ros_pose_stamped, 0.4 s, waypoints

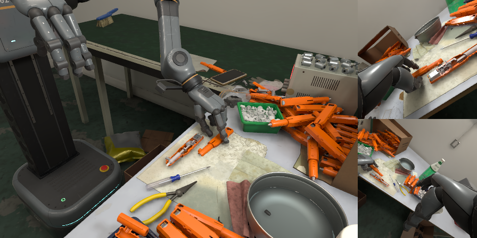R 559 -175 1036, 0 0 -100, 100 0 0, 96, tips 17 -13 122, 29 106 124, 6 107 125, -18 107 121. L 721 120 760, 22 -3 -98, -98 3 -22, 7, tips 25 -48 117, 28 -100 125, 6 -44 75, -13 -41 67. Camera 956 -388 1192, -46 67 -57, 82 58 2
right_pose: {position: {x: 0.5589, y: -0.1748, z: 1.0364}, orientation: {x: -0.707, y: -0.707, z: 0.000, w: 0.000}}
right_gripper: {position: 0.0960}
right_thumb: {thumb_x: 0.0168, thumb_y: -0.0127, thumb_z: 0.1219}
right_index: {index_x: 0.0291, index_y: 0.1059, index_z: 0.1235}
right_middle: {middle_x: 0.0056, middle_y: 0.1070, middle_z: 0.1246}
right_ring: {ring_x: -0.0180, ring_y: 0.1068, ring_z: 0.1211}
left_pose: {position: {x: 0.7210, y: 0.1201, z: 0.7599}, orientation: {x: -0.689, y: 0.716, z: -0.088, w: 0.068}}
left_gripper: {position: 0.0070}
left_thumb: {thumb_x: 0.0251, thumb_y: -0.0484, thumb_z: 0.1169}
left_index: {index_x: 0.0284, index_y: -0.1001, index_z: 0.1254}
left_middle: {middle_x: 0.0056, middle_y: -0.0436, middle_z: 0.0747}
left_ring: {ring_x: -0.0131, ring_y: -0.0405, ring_z: 0.0669}

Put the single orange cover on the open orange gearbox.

right_pose: {position: {x: 0.5590, y: -0.1746, z: 1.0365}, orientation: {x: -0.707, y: -0.707, z: 0.000, w: 0.000}}
left_pose: {position: {x: 0.7202, y: 0.1207, z: 0.7590}, orientation: {x: -0.689, y: 0.716, z: -0.087, w: 0.068}}
left_gripper: {position: 0.0000}
left_thumb: {thumb_x: 0.0273, thumb_y: -0.0613, thumb_z: 0.1117}
left_index: {index_x: 0.0273, index_y: -0.0904, index_z: 0.1279}
left_middle: {middle_x: 0.0056, middle_y: -0.0436, middle_z: 0.0746}
left_ring: {ring_x: -0.0133, ring_y: -0.0405, ring_z: 0.0668}
